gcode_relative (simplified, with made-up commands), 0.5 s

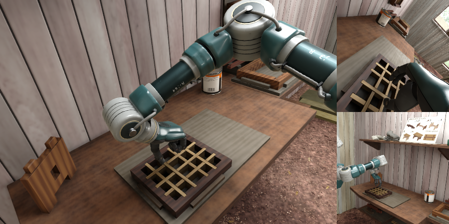R 510 -150 100, -4 -6 -100, -16 -99 7, 43, tips 15 18 125, 24 76 126, 7 76 126, -10 41 64, -22 40 58. Base. Camera 203 200 544, 54 -64 -55, -80 -60 -9

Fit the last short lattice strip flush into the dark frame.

G91 G1 X-0.4 Y0.0 Z54.4 A0.0 B0.0 C0.0 S47.0
M100 (ring) 0.0 -0.8 1.3
M100 (little) 0.4 -1.1 1.4
